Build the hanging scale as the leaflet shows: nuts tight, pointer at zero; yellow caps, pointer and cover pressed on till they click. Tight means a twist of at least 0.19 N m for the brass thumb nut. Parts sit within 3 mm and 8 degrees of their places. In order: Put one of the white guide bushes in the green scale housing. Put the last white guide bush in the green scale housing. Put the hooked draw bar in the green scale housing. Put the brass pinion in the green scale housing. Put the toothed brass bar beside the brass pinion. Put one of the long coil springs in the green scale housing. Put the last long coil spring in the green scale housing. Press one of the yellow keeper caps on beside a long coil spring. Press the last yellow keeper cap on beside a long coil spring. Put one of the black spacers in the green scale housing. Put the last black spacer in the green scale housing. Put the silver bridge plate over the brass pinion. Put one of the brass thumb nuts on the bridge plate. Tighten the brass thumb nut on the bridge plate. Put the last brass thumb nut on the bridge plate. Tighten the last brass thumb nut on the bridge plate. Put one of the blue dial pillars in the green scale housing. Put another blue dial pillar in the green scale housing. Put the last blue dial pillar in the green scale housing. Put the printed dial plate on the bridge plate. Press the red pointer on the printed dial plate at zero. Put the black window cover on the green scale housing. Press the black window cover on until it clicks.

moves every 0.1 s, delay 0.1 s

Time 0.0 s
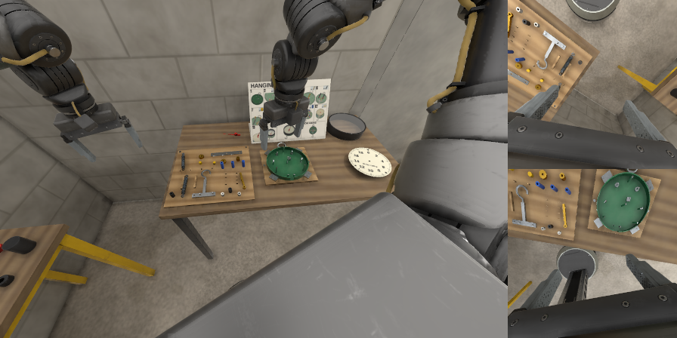C550 R522583352500600500587500548110e576483336 L403584342500600500412500452110e396511281 E471550

hold
R500498500 L500498500
R500492500e500492500 L500492500e500492500
R500484500e500484500 L500484500e500484500
R500477499e500478500 L500477499e500478500
R500473499e501476498 L500473499e501475500
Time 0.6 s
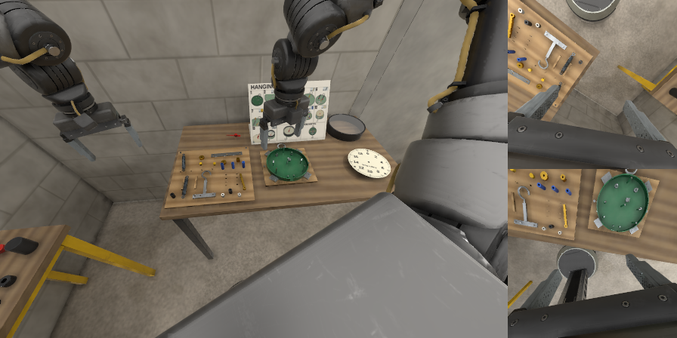C550 R522582352500600500587500548110e576483336 L403584342500600500412500452110e396510281 E471550

R500473499e501475498 L500473499e501475500
R500474500e500475498 L500474500e501476500
R500477500e500477500 L500477500e500477500
R500477500e500477500 L500477500e500477500
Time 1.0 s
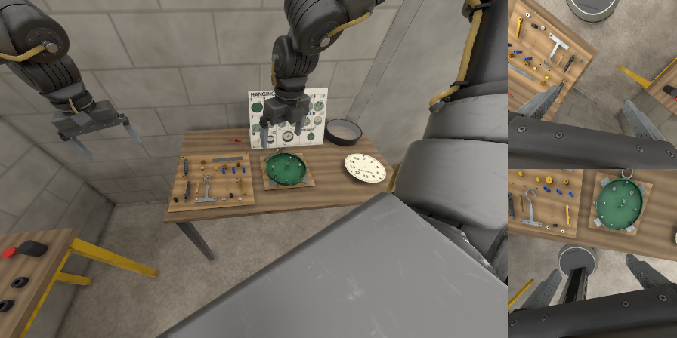C550 R522581352500600500587500548110e576482335 L403582342500600500412500452110e397510281 E471550

R500478500e500478500 L500478500e500477500
R500478500e500478500 L500478500e500478500
R500479500e500479501 L500479500e500479500
R500480500e500479501 L500480500e499479500
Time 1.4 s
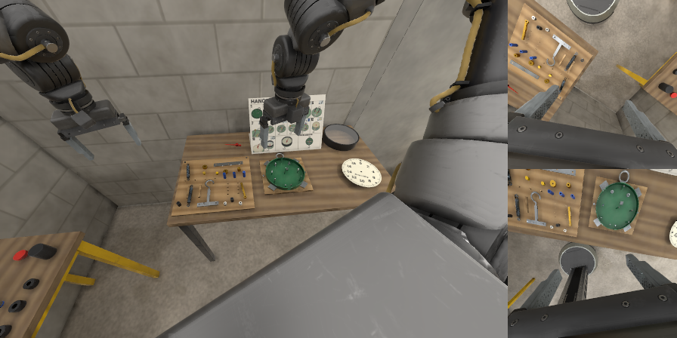C550 R522581352500600500587500548110e577482335 L403582342500600500412500452110e397510281 E471550

R500484500e499481503 L500484500e498482500
R500490500e499487503 L500490500e497488500
hold
hold
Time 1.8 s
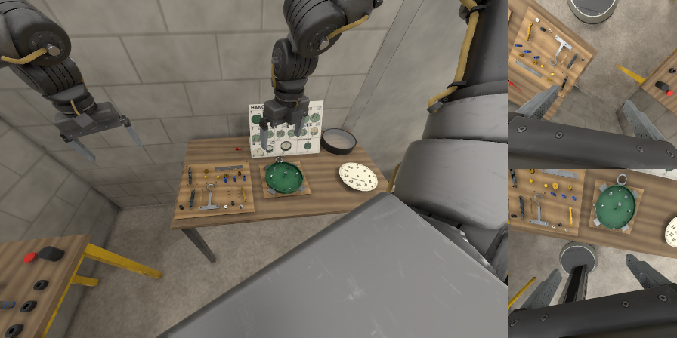C550 R522582352500600500587500548110e576483336 L403584342500600500412500452110e396511281 E471550

hold
hold
hold
hold
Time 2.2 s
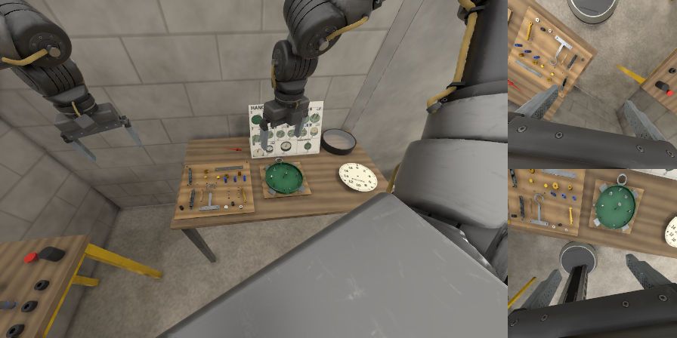C550 R522583352500600500587500548110e576483336 L403584342500600500412500452110e396511281 E471550

B500500495
B500500487
L500500500 B500500477
R502500500 L502500501 B500500469
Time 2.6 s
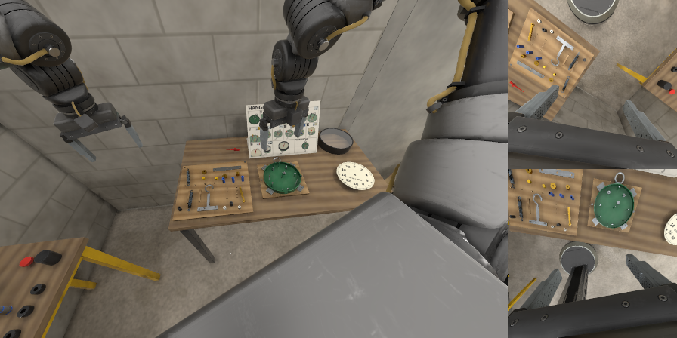C550 R522583352500600500587500548110e576483337 L403584342500600500412500452110e396511281 E471550

B500500460
B500500452
R502500500 L501499500 B500500445
L501499500 B500500440
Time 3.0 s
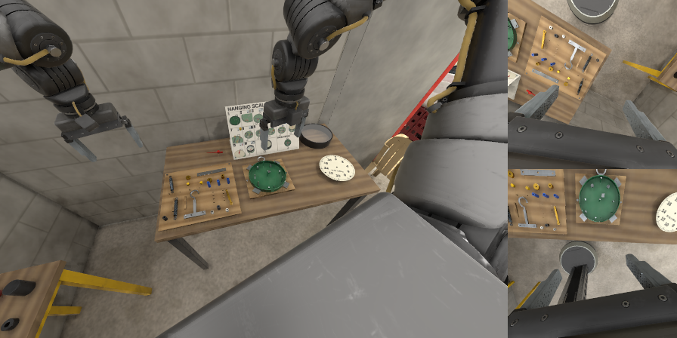C550 R522583352500600500587500548110e574483338 L403584342500600500412500452110e395511279 E471550

B500500434
B500500429
B500500423
L502499500 B500500421
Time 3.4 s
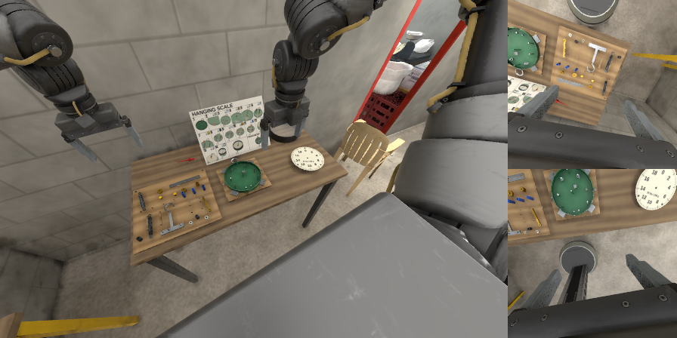C550 R522583352500600500587500548110e574483338 L403584342500600500412500452110e395511279 E471550

R501499499 B500500417
B500500417
B500500415
B500500417
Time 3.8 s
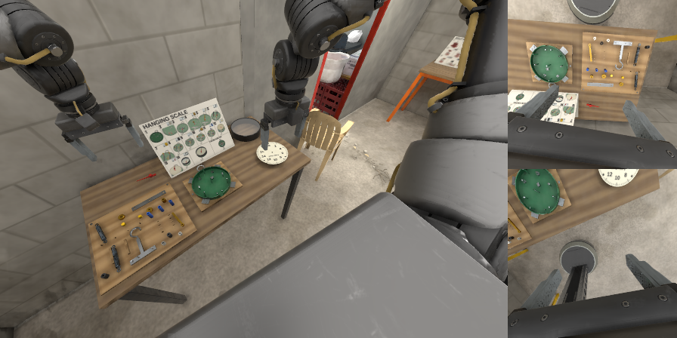C550 R522583352500600500587500548110e573483338 L403584342500600500412500452110e395511278 E471550

B500500418
B500500422
B500500424
B500500430
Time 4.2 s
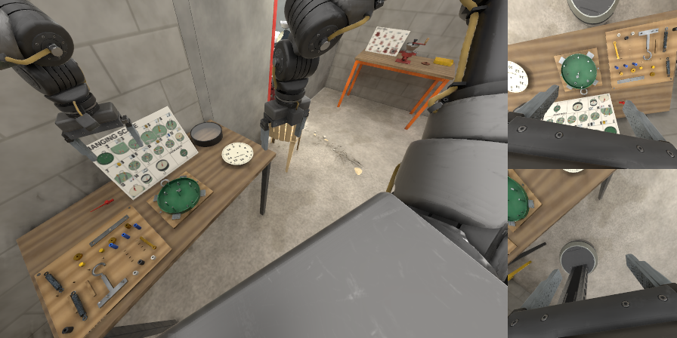C550 R522583352500600500587500548110e573483338 L403584342500600500412500452110e395511279 E471550

B500500434
L499500499 B500500441
B500500447
B500500455
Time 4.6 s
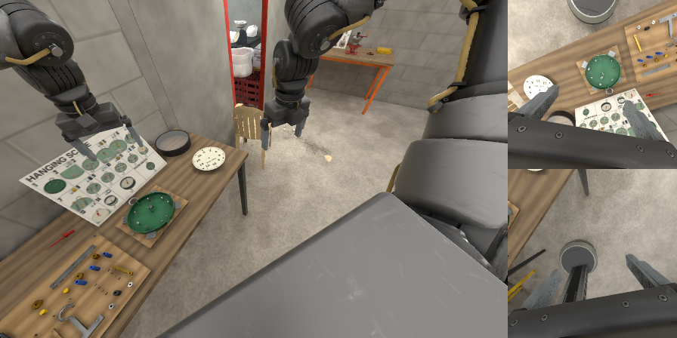C550 R522583352500600500587500548110e574483337 L403584342500600500412500452110e395511279 E471550

L499500499 B500500463
R498500500 B500500471
L498500498 B500500480
B500500489
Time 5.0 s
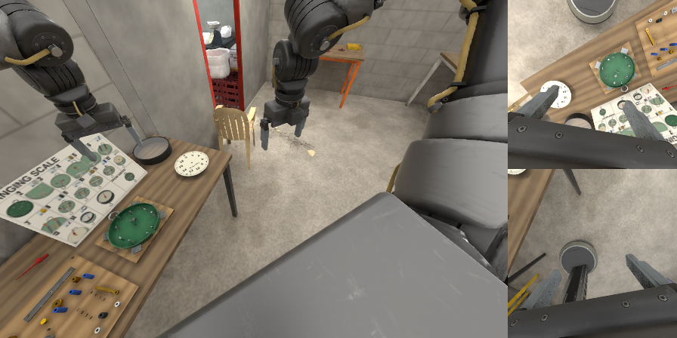C550 R522583352500600500587500548110e575483337 L403584342500600500412500452110e396511281 E471550

R498499499 B503500500
B514500515
B529501533
R494502504 L494503503 B541502546
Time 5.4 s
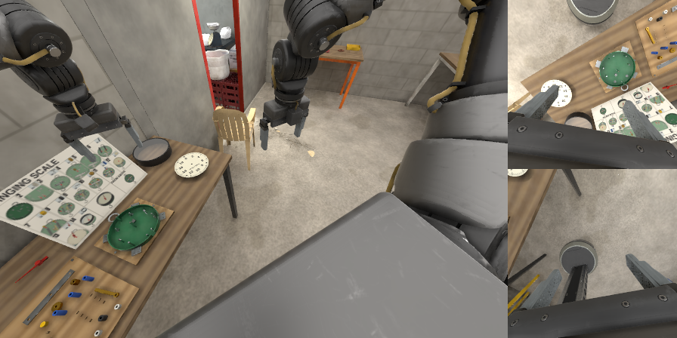C550 R522582353499600501587500548110e577483336 L402583342500600500412500452110e396511283 E471550

B546502550
B544502546
B535501538
B519500521
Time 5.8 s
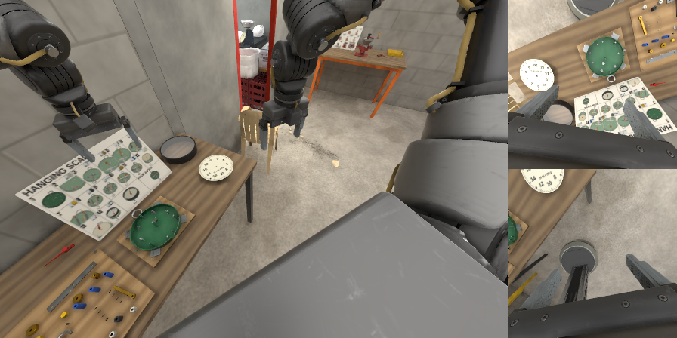C551 R522583352500600499587500548110e580483331 L403585341501600499412500452110e399511279 E471550

L509493490
R512497487 L512493488
hold
hold
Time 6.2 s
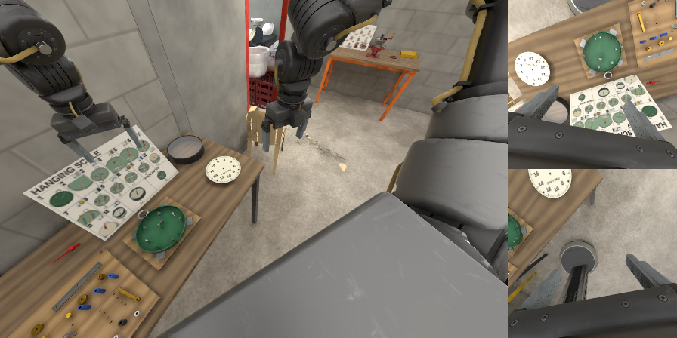C551 R524583349500600500588500548110e580482331 L404584339500600500412500452110e396510275 E471550

hold
hold
hold
hold
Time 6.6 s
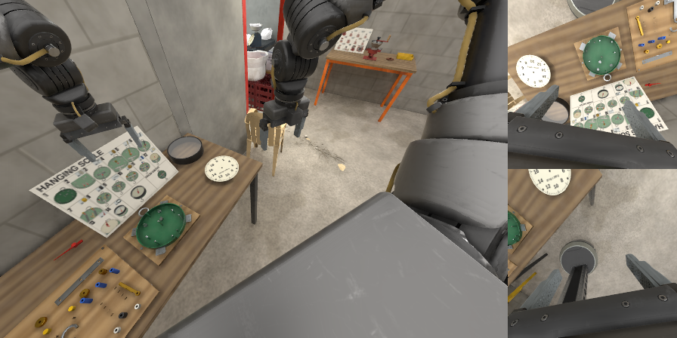C550 R522582352500600500587500548110e576483337 L403584342500600500412500452110e396511282 E471550

hold
hold
B500500500
L499500499 E509502
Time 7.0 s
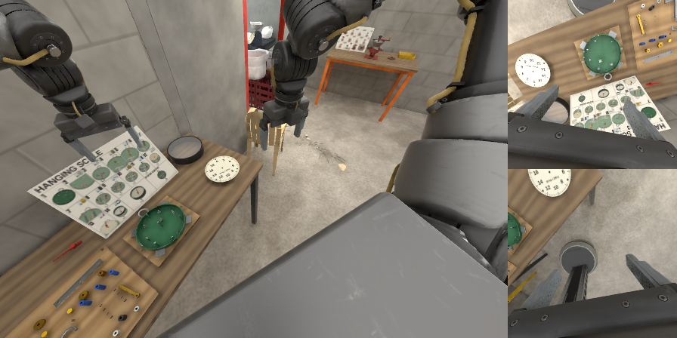C550 R522583352500600500587500548110e575483337 L403584342500600500412500452110e395511282 E471550

E531506
E563513
E596519
E624525
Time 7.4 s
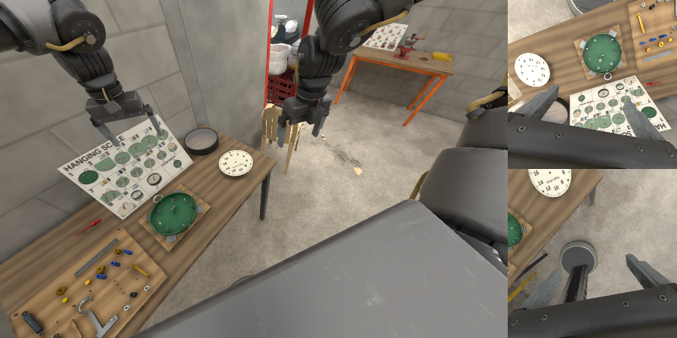C552 R540582348500600500594500534110e591483323 L420584356500600500406500466110e405510296 E480552

E640528
E645529
E637528
E616523
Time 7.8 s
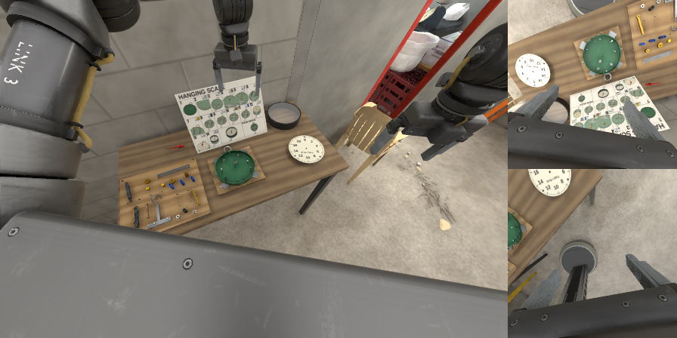C559 R596580310500600500597500477110e625481263 L501582383500600500403500523110e455509343 E513559

E584517
E548510
hold
hold
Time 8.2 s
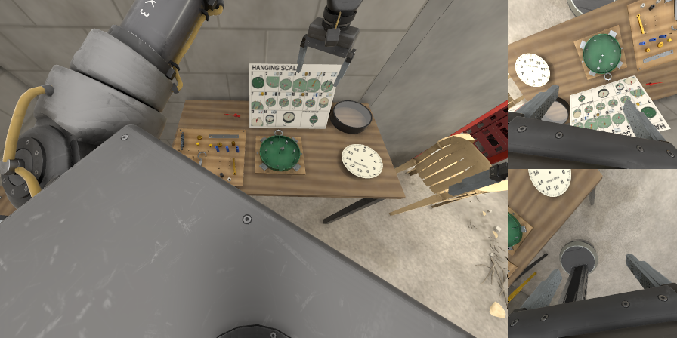C563 R615580274500600500583500445110e626480219 L551581376500600500417500556110e494508354 E533563

hold
hold
hold
R500500500
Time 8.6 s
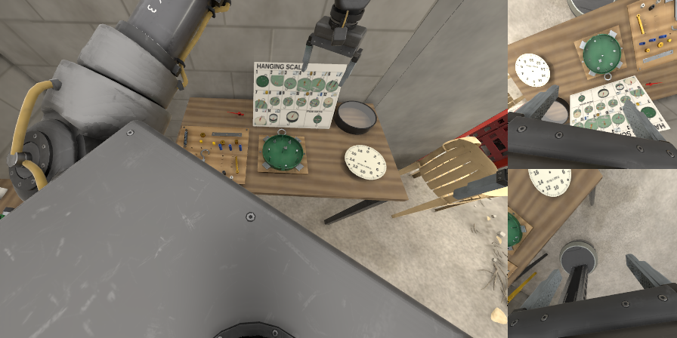C563 R616580273500600500582500443110e626480217 L553581375500600500418500557110e496508354 E534563

hold
L498502500500502500500
L495505503500505501500
L489511506501509502500
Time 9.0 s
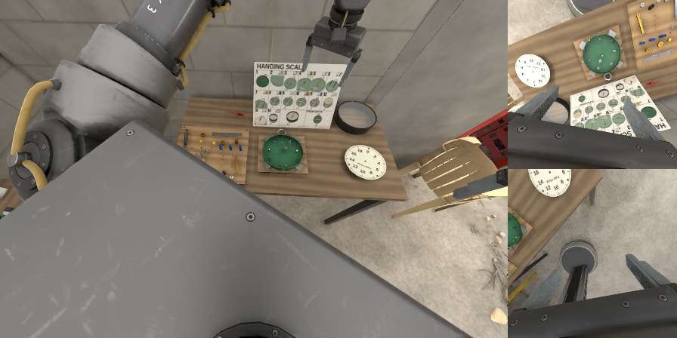C563 R616580273500600500582500443110e626480217 L553582375500600500419500558110e496508354 E534563

L484516509501513502500
L479521510501518503500
L474525511501522503500e482515516
L469529511501526504500
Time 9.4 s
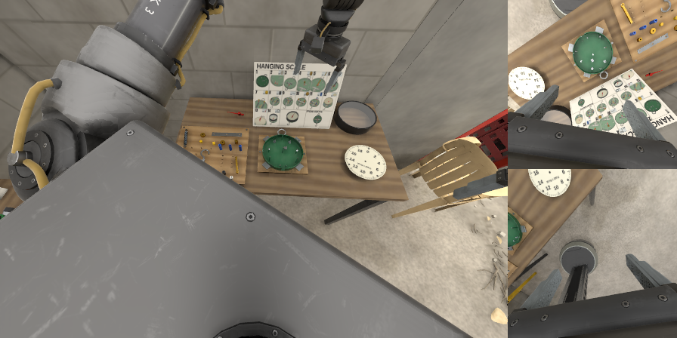C563 R616580273500600500582500443110e626480217 L546588378496600502433497574110e492510357 E534563

L464534512500531504500
L460538510499534505500e471518518
L457540507499537505500e467522519
L453542503498540505500e464524518
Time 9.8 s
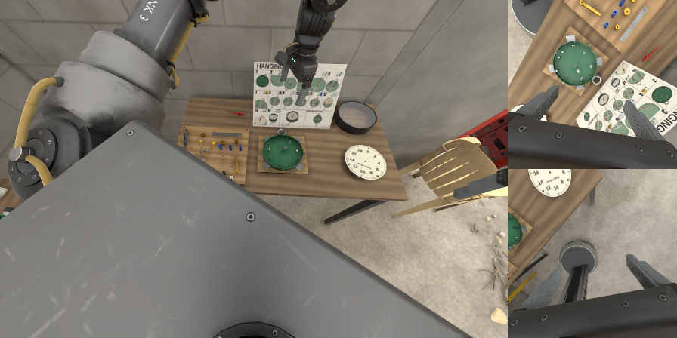C563 R616580273500600500582500443110e626480217 L532603383492600504471494595110e482517364 E534563

L450543500497542505500e461523516
L449543495496544504500e459524514
L448542489496545504500e457526512
L448541484495545503500e456525509
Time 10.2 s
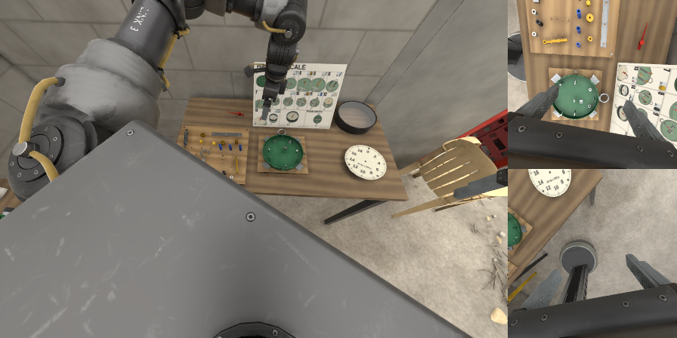C563 R616580273500600500582500443110e626480217 L512620382489599506530498595110e467527371 E534563

L448539479495545503500e455524506
L451535475494544502500e453524504
L453532471494543501500e453524501
L456527469494541500500e455520498
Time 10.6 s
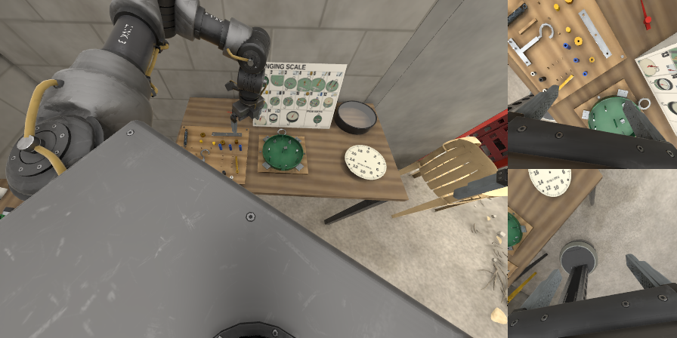C563 R616580273500600500582500443110e626481217 L491636373489599506580505559110e448537374 E534563

L458524465494540499500e457520495
L463518465495537498500
L466515465496534498500
L471511466496531498500
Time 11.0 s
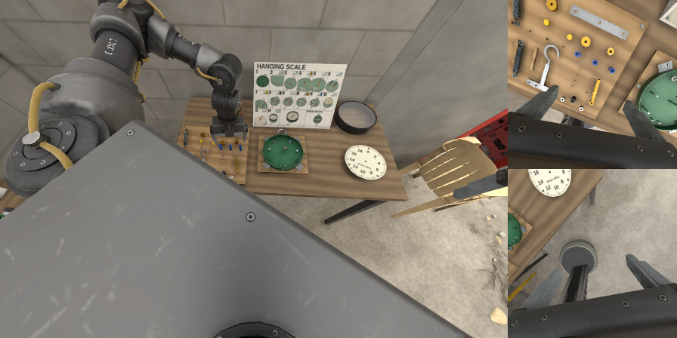C563 R616580273500600500582500443110e626480217 L475644360494600504599506508110e431545372 E534563

L475507469497527498500
L479505472497523498500
L484503477498519497500
L487502481498515498500
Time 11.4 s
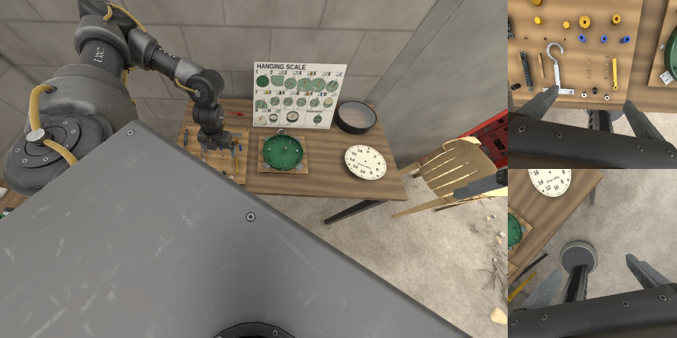C563 R616580273500600500582500443110e626480217 L465647348498600501596503472110e419549369 E534563

L490501486499511498500
L494500491499507499500
hold
hold
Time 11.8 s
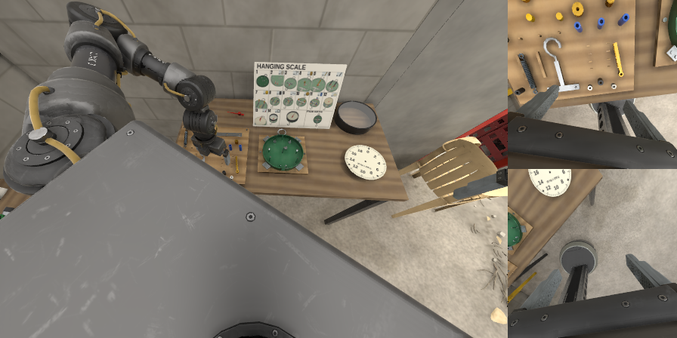C563 R616580273500600500582500443110e626480217 L462648343500600500591500458110e413551367 E534563

L501500500500500500500
hold
hold
L498511496500500500460
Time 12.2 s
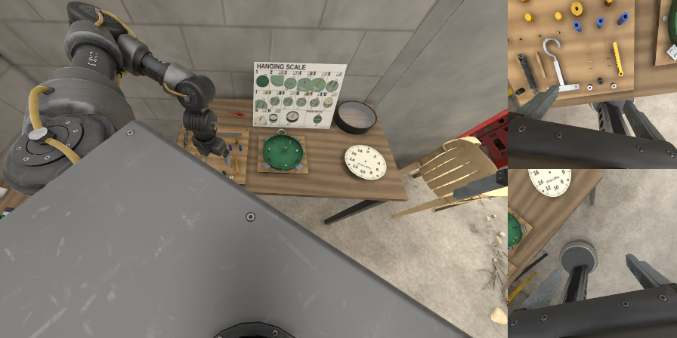C563 R616580273500600500582500443110e626480217 L462648343500600500591500458110e413551366 E534563

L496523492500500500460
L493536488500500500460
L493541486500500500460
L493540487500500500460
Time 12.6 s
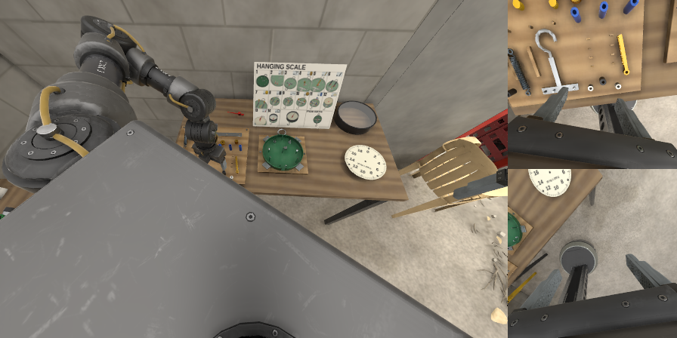C563 R616580273500600500582500443110e626480217 L460658339500600500591500458073e413557366 E534563

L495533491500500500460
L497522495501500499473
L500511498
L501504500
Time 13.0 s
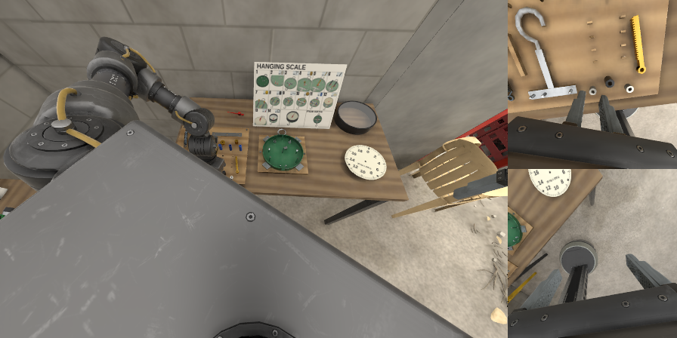C563 R616580273500600500582500443110e626480217 L458670336500600500591500458024e414566364 E534563

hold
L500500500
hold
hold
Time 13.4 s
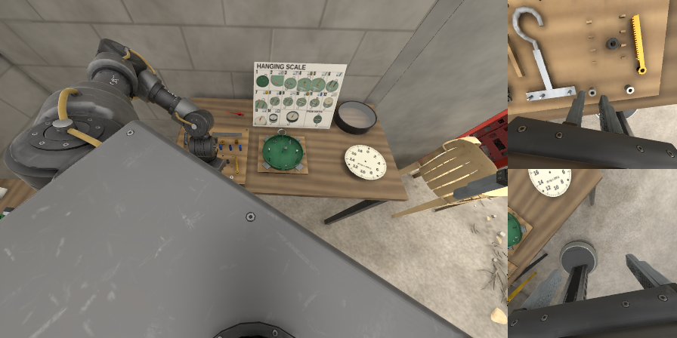C563 R616580273500600500582500443110e626480217 L459671336500600500591500458024e414567364 E534563

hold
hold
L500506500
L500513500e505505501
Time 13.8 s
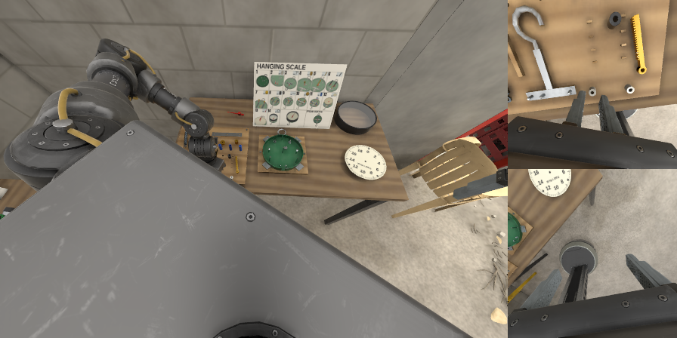C563 R616580273500600500582500443110e626480217 L459671336500600500591500458024e413567364 E534563

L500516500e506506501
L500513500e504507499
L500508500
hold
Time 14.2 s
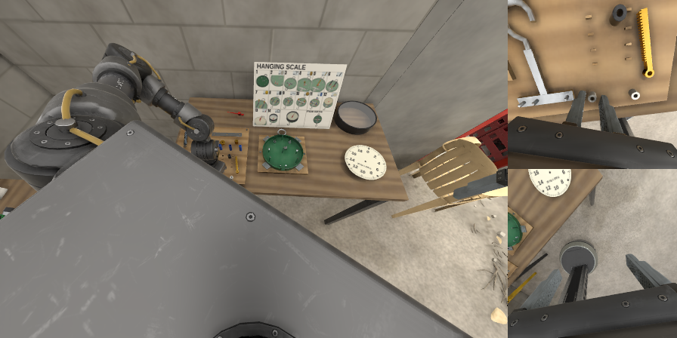C563 R616580273500600500582500443110e626480217 L459677336500600500591500458024e415570364 E534563

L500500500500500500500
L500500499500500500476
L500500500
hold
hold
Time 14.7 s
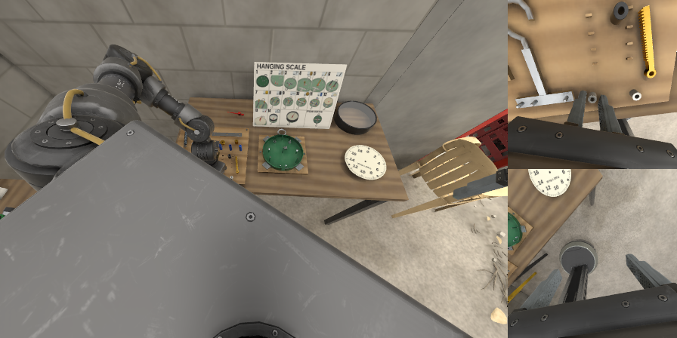C563 R616580273500600500582500443110e626480217 L459677336500600500591500458014e415570364 E534563

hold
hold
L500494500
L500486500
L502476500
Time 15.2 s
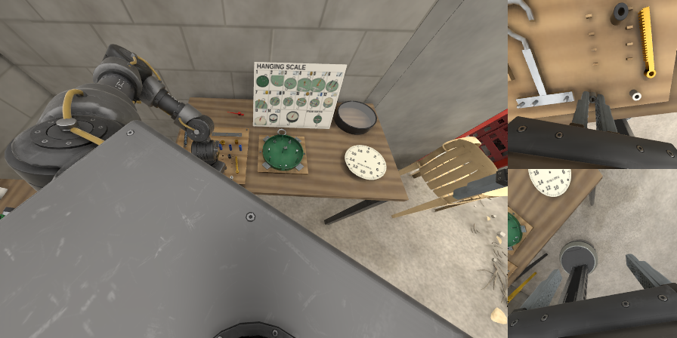C563 R616580273500600500582500443110e626480217 L459676336500600500591500458012e415570364 E534563

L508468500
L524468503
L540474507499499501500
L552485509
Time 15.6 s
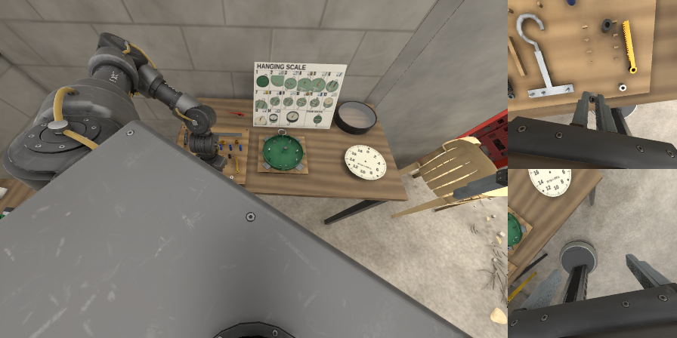C563 R616580273500600500582500443110e626480217 L463665337501600501591499458012e418564367 E534563

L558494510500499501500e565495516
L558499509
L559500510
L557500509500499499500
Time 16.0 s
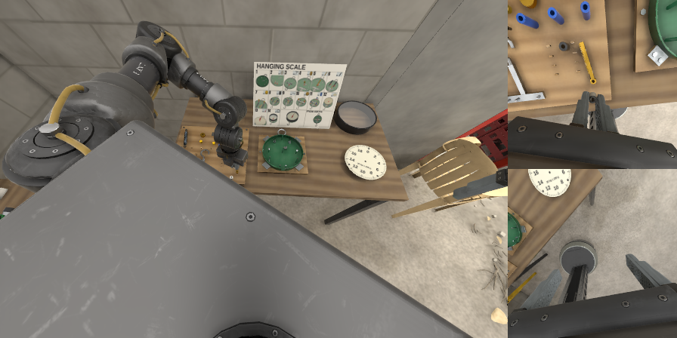C563 R616580273500600500582500443110e625480217 L484661340500600500591500459012e442562372 E534563

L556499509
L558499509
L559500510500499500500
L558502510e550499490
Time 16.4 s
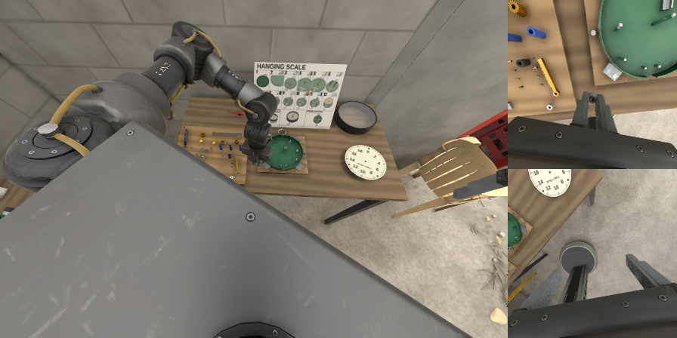C563 R616580273500600500582500443110e626480217 L508661344500600500592500460012e463562372 E534563

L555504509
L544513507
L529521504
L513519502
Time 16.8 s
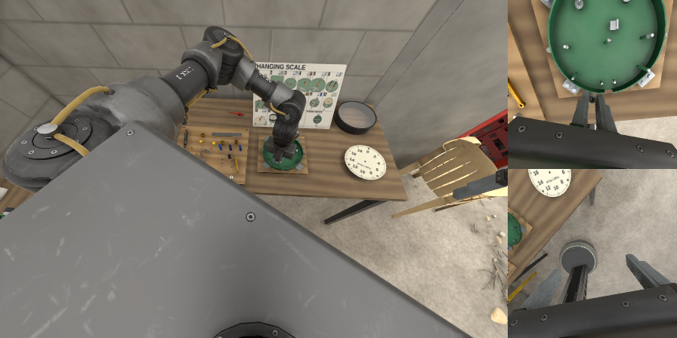C563 R616580273500600500582500443110e626480217 L529664348499600499592500461012e481563367 E534563

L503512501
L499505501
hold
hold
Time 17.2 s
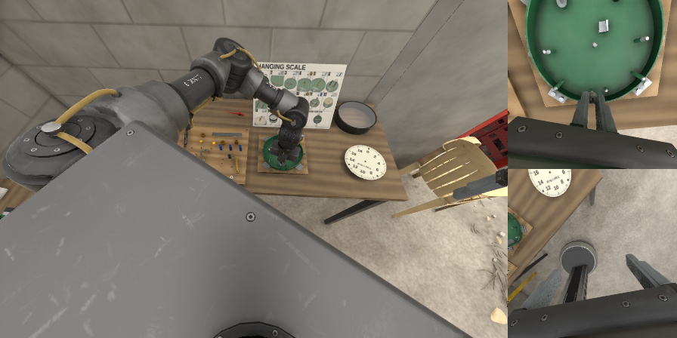C563 R616580273500600500582500443110e626480217 L533669348500600500592500461012e485567365 E534563

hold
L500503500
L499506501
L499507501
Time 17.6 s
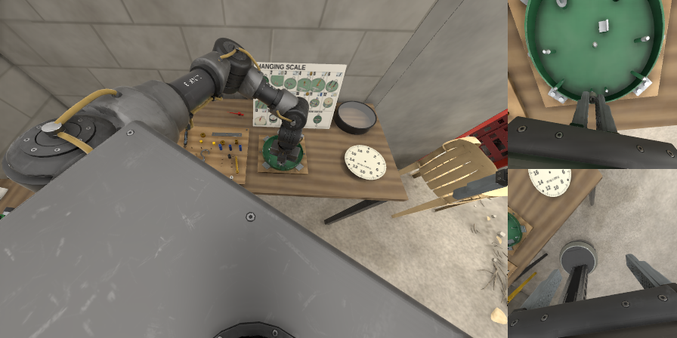C563 R616580273500600500582500443110e626480217 L533670348500600500592500461012e484568365 E534563

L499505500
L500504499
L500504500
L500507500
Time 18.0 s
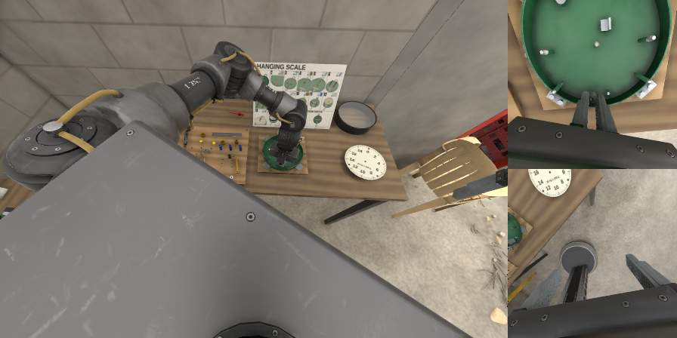C563 R616580273500600500582500443110e626480217 L533672348500600500592500461012e484569365 E534563

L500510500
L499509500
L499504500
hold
